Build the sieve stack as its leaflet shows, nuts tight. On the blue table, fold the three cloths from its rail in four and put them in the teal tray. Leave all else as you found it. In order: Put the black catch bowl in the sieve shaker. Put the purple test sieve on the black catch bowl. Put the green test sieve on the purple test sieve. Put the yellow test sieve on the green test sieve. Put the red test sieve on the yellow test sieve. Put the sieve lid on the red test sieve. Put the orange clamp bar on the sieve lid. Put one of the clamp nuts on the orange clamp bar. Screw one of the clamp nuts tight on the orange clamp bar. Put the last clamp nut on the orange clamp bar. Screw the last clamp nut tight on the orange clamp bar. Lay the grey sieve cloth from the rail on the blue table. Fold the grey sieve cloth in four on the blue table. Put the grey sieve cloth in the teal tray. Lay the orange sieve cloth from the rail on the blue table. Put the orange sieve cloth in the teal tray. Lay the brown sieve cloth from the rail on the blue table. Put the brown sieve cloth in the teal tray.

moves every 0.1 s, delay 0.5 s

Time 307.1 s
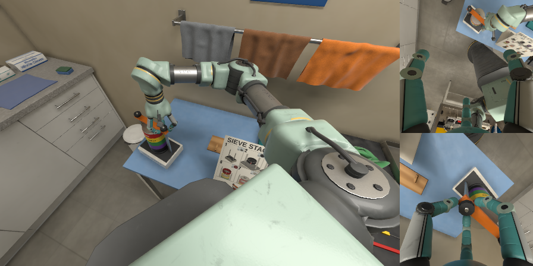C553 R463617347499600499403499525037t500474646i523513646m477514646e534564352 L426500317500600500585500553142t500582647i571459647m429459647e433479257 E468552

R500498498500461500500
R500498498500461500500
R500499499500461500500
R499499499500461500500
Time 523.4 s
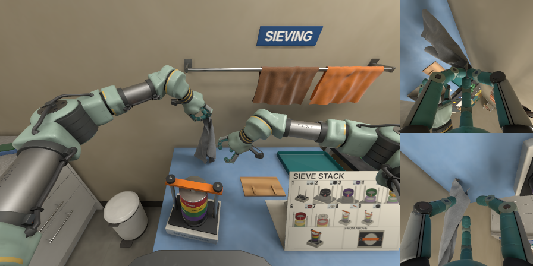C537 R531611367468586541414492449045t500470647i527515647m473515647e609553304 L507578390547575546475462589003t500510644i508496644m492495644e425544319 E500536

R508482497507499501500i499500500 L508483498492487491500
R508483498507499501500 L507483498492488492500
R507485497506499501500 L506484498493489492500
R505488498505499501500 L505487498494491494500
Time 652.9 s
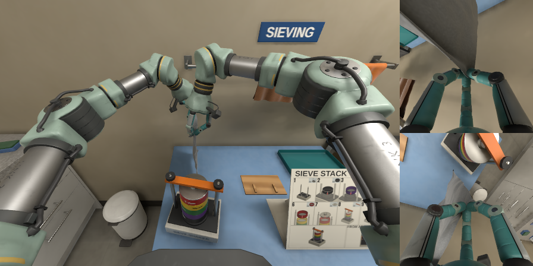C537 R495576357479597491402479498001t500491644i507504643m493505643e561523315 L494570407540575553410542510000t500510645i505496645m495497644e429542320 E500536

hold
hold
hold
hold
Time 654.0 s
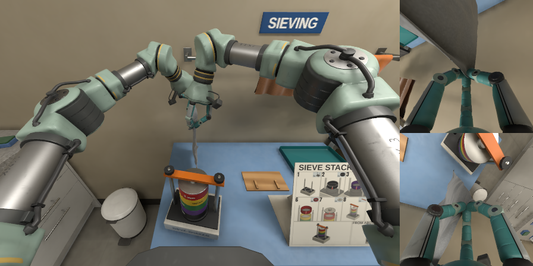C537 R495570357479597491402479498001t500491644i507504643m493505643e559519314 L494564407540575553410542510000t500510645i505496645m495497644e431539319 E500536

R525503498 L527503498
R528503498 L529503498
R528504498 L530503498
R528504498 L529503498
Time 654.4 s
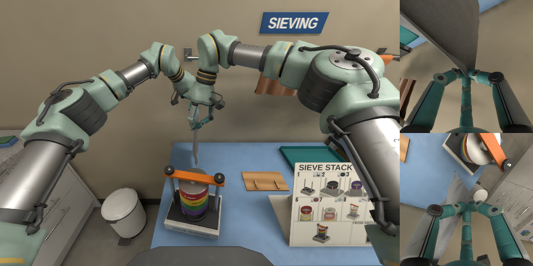C537 R499571357479597491402479498001t500491644i507504643m493505643e563520314 L497565407540575553410542510000t500510645i505496645m495497644e434539320 E500536

R527504498499500500500 L529503498
R527503498 L529504498
R527503498 L529503498
R524503498 L525503497
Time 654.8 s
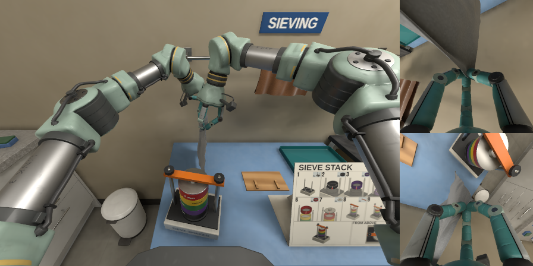C537 R508572357479597491402478498001t500491644i507504643m493505643e571520313 L506566407540575553410542509000t500510645i505496645m495497644e441539320 E500536

R521502498 L521502497
R515501498 L516501497
R511501498 L512501498
hold
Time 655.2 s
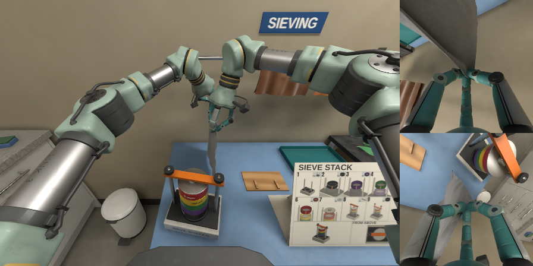C537 R517574357479597490402478498001t500491644i507504643m493505643e579521312 L517568407540575553410542510000t500510645i505496645m495497644e451539321 E500536

hold
hold
R499499498
hold
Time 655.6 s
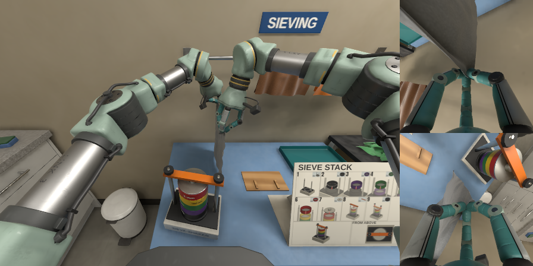C537 R523575357478597490402478498001t500491644i507504643m493505643e583522310 L523569407540575553410542510000t500510645i505496645m495497644e458540320 E500536

hold
Rm513492492
hold
hold
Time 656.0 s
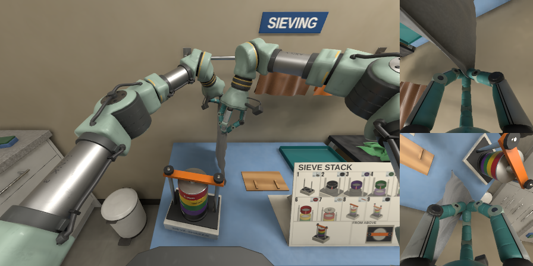C537 R524575357479597490402478498001t500491644i507504643m493505643e584522310 L524569407540575553410542510000t500510645i505496645m495497644e459540320 E500536

hold
hold
R498498499 L498498497
R497498499 L497498496
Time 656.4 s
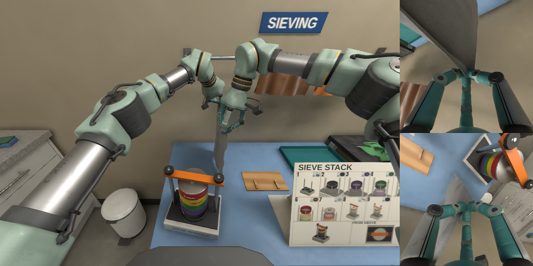C537 R524575357479597490402478498001t500491644i507504643m493505643e584522310 L524569407540575553410542510000t500510645i505496645m495497644e459540320 E500536

hold
R498499498
hold
hold
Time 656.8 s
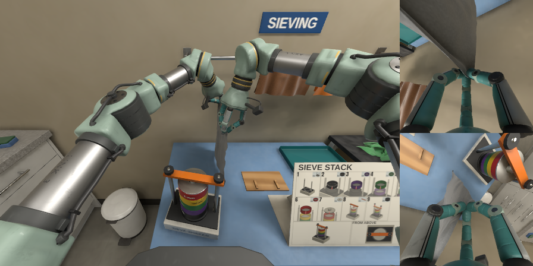C537 R524575357479597490402478498001t500490644i507504643m493505643e584522310 L524569407540575553410542510000t500510645i505496645m495497644e459540320 E500536

hold
hold
L499499498
hold
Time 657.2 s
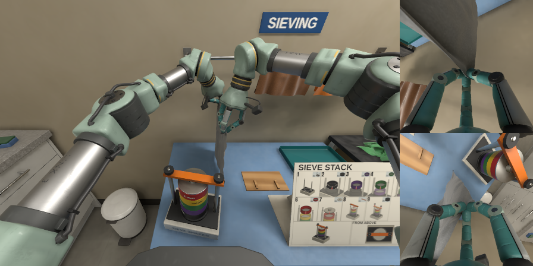C537 R524575357479597490402478498001t500490644i507504643m493505643e584522310 L524569406540575553410542509000t500510645i505496645m495497644e458540320 E500536

hold
hold
hold
hold
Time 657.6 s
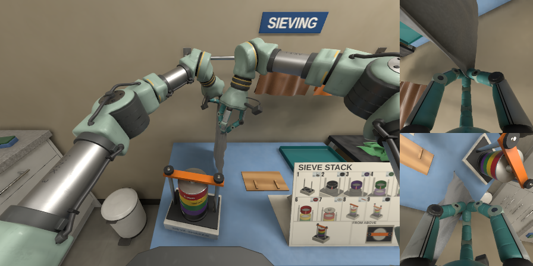C537 R524575357479597490402478498001t500490644i507504643m493505643e584522310 L524569406540575553410542510000t500510645i505496645m495497644e458540320 E500536

hold
hold
hold
hold
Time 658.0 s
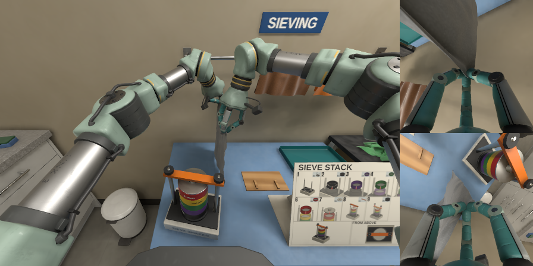C537 R524575357479597490402478498001t500490644i507504643m493505643e584522310 L524569407540575553410542510000t500510645i505496645m495497644e458540320 E500536

hold
R488504498500499501500 L488504497
R478509498 L477509497500500499500
R468514498501499502500 L467514498
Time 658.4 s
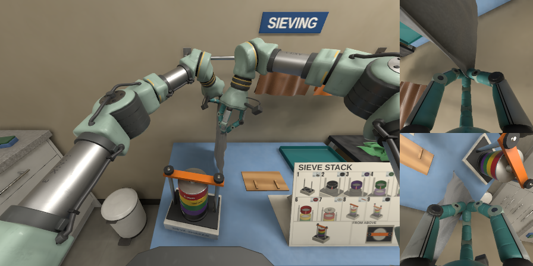C537 R524575357479597490402478498001t500490644i507504643m493505643e584522310 L524569407540575553410542510000t500510645i505496645m495497644e458540320 E500536

R465515499 L464516499
R464516498501500502500 L464517499
R466517498 L466518498
R466519498500500503500 L466520497
R465521498499500503500 L465521498
R464523498499500503500 L463524498
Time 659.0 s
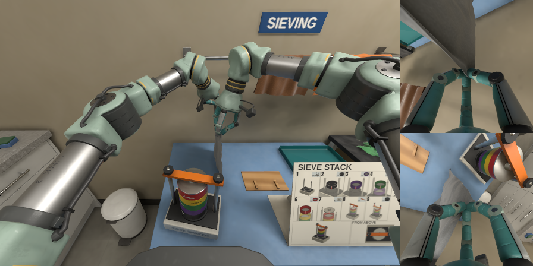C537 R516578357477597490403477497001t500490644i507504643m493505643e579525313 L517573406540575553410542509000t500510645i505496645m495497644e447543321 E500536

R464525498499500503500 L463525499
R464527498500500503500 L464526498
R465527498500500503500 L465526498
R466527498499501503500 L466527498
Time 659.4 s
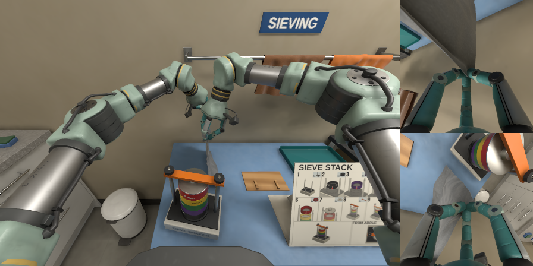C537 R505585357475596490403475497001t500490644i507504643m493505643e572530316 L505579406541574553410542510000t500510645i505496645m495497644e435548321 E500536

R467527498499500503500 L467528498
R468529498498500503500 L468529498
R469529499498500503500 L469529498
R471530498498500503500 L470529499
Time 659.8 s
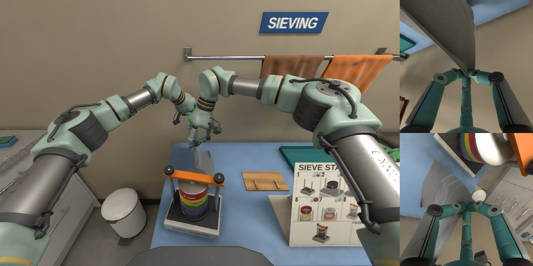C537 R492594357472595489404472497001t500490644i506504643m493505643e563537319 L492589406541575553410542510000t500510645i505496645m495497644e424555319 E500536

R472530498 L472530499
R475528498499500502500 L476527498
R479524498499500502500 L479523498
R485518498 L484518498
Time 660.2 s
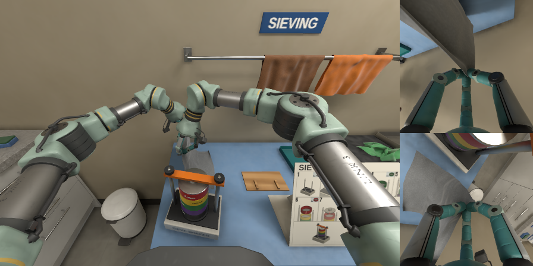C537 R480604357469594487405468498001t500490644i506504643m493505643e554545321 L481599406541575553410542509000t500510645i505496645m495497644e416562317 E500536

R490513498 L489513499
R495507498500500501500 L495507499
hold
L500499498
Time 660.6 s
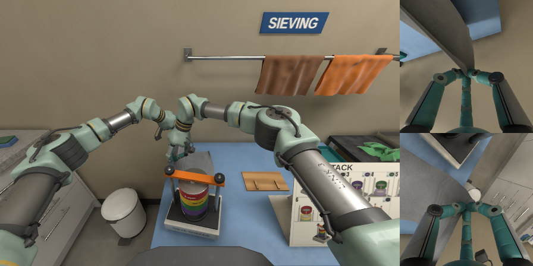C537 R471615357467593485406466499001t500490644i506504643m493505643e545553321 L471610406541575553410543509000t500510645i505496645m495497644e410568314 E500536

R501498498500500500500t500510495
hold
hold
hold
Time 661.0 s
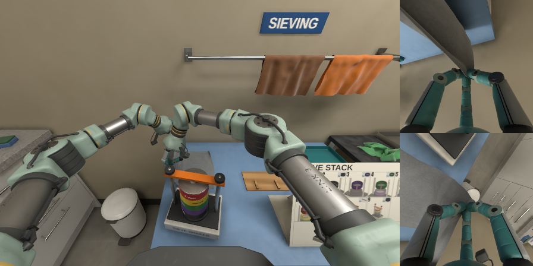C537 R467620357465593485406465499001t500490644i506504643m493505643e542556321 L467614406541575553410543510000t500510645i505496645m495497644e409570313 E500536

Ri489492493
hold
R503498498 L503498499
R504498498i488493492 L504498499
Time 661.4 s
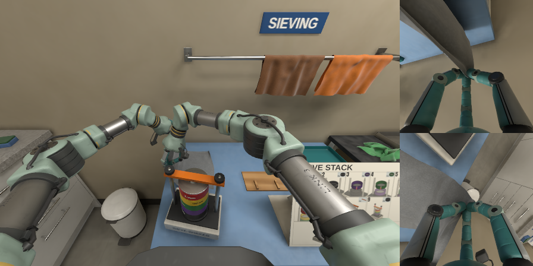C537 R466620357465593484406465499001t500490644i506505643m493505643e541556321 L467614406541575553410543510000t500510645i505496645m495497644e409570313 E500536

L504498499
L503498499
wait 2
R505499498 L505498499
R509499498500500499500 L509498499
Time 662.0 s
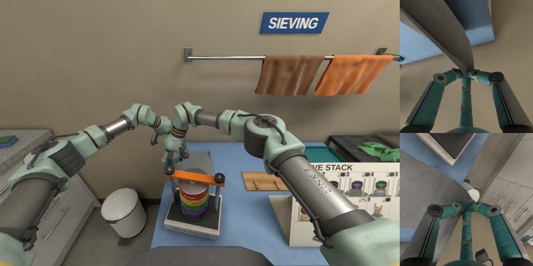C537 R467619357465593485406465499001t500490644i506504643m493505643e542556321 L468614406541575553410543510000t500510645i505496645m495497644e409570313 E500536

R515499498499500499500 L514499499499500500500
R518499498499500498500 L518499498
R523500498499500498500 L522499498
R525501498499500497500 L526500498
R527501499499500497500 L528500499499500499500
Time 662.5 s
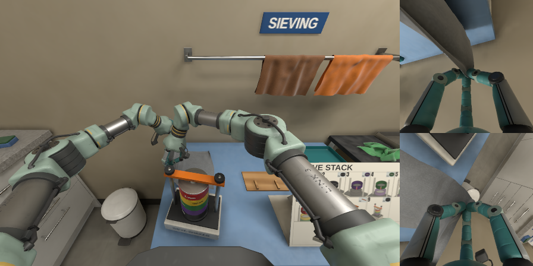C537 R468619357465593484406465499001t500490644i506504643m493505643e543556321 L468614407541575553410543510000t500510645i505496645m495497644e410570314 E500536

R527502499499500497500 L529501499
R526503498500500497500 L529503499499501499500
R525504498501499496500 L528505498500501499500
R524506498502500496500 L527507498500501499500
